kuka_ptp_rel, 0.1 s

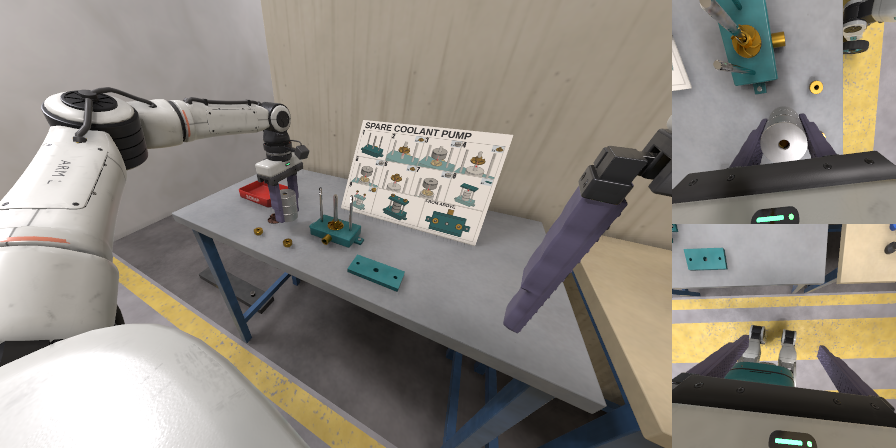R joints 125 24 -80 103 -52 104 -93, 318 -61 243, 0 0 -100, 0 -100 0, 128. L joints -51 119 42 69 111 -85 -80, 487 524 54, 0 0 -100, -98 -17 0, 56. Torso joints 280. Base. Camera 139 56 406, 64 52 -57, 63 -78 0

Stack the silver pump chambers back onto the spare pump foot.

L: PTP_REL {A1 0.75, A2 0.35, A3 0.15, A4 -0.50, A5 0.19, A6 -1.08, A7 -0.16}
L: GRIP(46.1)
